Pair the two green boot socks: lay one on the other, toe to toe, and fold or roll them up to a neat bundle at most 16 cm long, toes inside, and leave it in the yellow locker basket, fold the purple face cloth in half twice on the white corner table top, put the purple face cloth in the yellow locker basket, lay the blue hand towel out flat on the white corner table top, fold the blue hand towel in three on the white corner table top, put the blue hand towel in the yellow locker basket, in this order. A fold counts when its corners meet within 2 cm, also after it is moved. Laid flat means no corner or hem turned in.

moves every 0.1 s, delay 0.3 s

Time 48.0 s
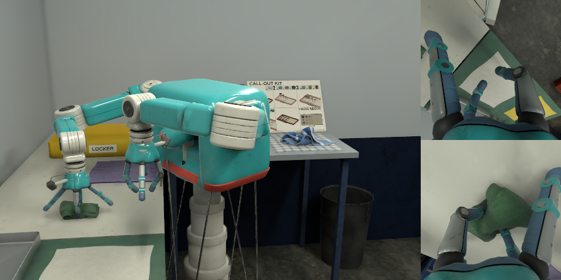C515 R396637554500600499481500598029t500482624i596500609m500525623r404500609e374581623 L455602511500600500599500511025t500519623i592500612m500481623r404500608e511549465

Rt500527480i495500504m500460474r505500504
Rt500526479i493500506m500461470r505500504
Rt500524481m500466473r505500504
Rt500523482i495500504m500467474r505500504
Ri495500504r506500504
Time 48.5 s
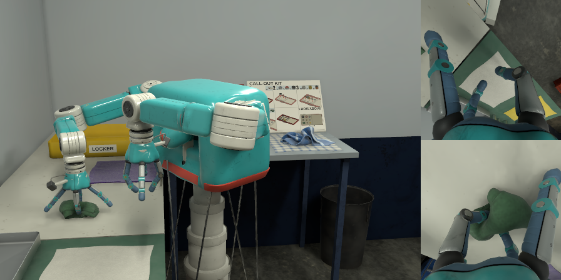C515 R396637554500600499481500598012t500490620i593500611m500516620r407500611e374582623 L455602511500600500599500511025t500519623i592500612m500481623r404500608e511549465

Rr506500504
Ri497500502r506500504
R500496500r506500503
R500490500r506500503
R500481501i498500501r506500503
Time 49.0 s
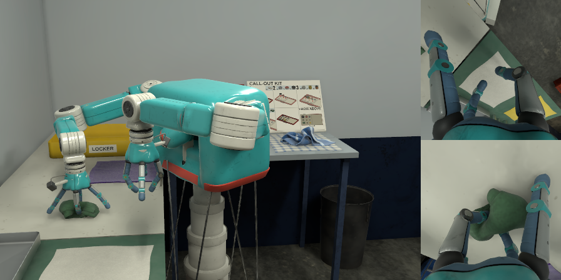C515 R396637554500600499481501598012t500491620i586500617m500516620r415500617e374582623 L455602511500600500599500511025t500519623i592500612m500481623r404500608e511549465

R500472501r505500503
R500468500501500500500i498500501
R500468500i497500502
R500474500
R500482501
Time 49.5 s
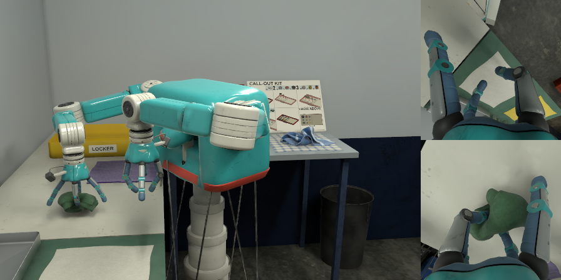C515 R396628554500600499481501598012t500491620i583500618m500516620r423500621e373578623 L455602511500600500599500511025t500519623i592500612m500481623r404500608e511549465

R500490501i499500500
Ri501500499
Ri501500499
Ri498500501
hold
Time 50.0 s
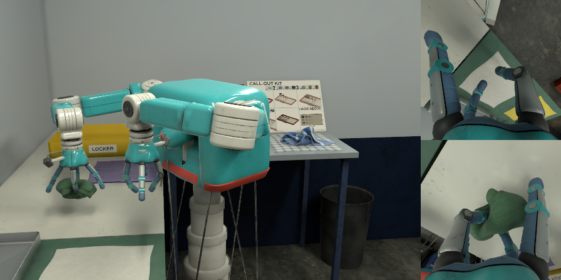C515 R395619554500600500481500598012t500491620i580500620m500516620r424500622e373572622 L455602511500600500599500511025t500519623i592500612m500481623r404500608e511549465

hold
R500493507i498500501
R499485514
R496475525
R494467535i499500500
R493467544
R492471549i499500500e491479546
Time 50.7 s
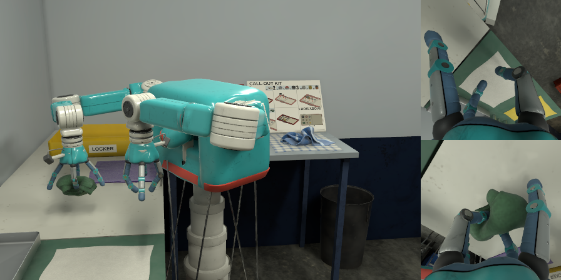C515 R395615558500600500481500598012t500491620i578500621m500516620r424500622e371569628 L455602511500600500599500511025t500519623i592500612m500481623r404500608e511549465

R491476553501501500500i498500501e494474553
R491480555
R491483556500501500500
R490485556
R488488556501501500500
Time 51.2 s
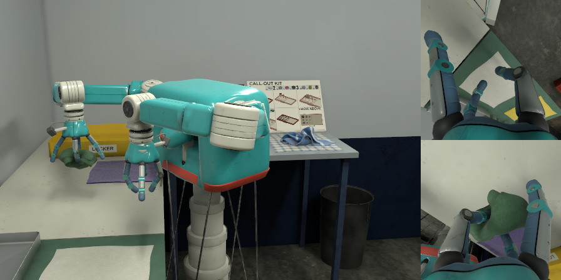C515 R391601580500600500482500598012t500491620i577500621m500516620r424500622e366560647 L455602511500600500599500511025t500519623i592500612m500481623r404500608e511549465

R486492556
R484495556
R483498556500501500500
R481499556
R481498556500501500500
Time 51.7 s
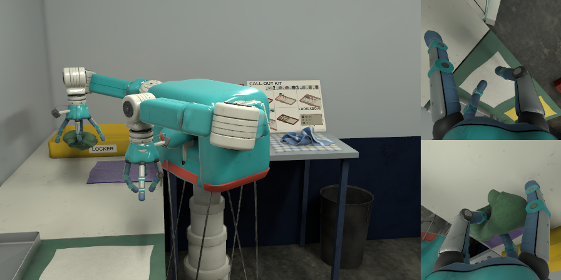C515 R384595611500600500483500599012t500491620i575500622m500516620r424500622e373553681 L455602511500600500599500511025t500519623i592500612m500481623r404500608e511549465

R481498556
R482499556501501500500
R482498556
R482498556500501500500
R482499556e536483509
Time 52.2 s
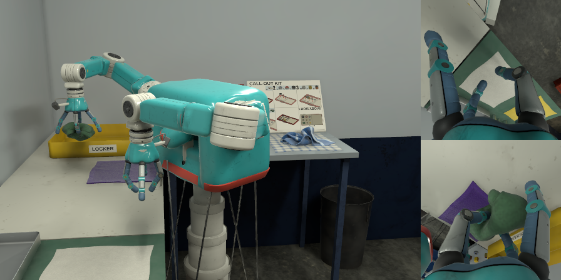C515 R374594641500600500485500599012t500491620i575500622m500516620r424500622e397539710 L455602511500600500599500511025t500519623i592500612m500481623r404500608e511549465

R482499556e528489507
R482499556500500501500e522492505
R483498557
R483498556
R483499557501501500500
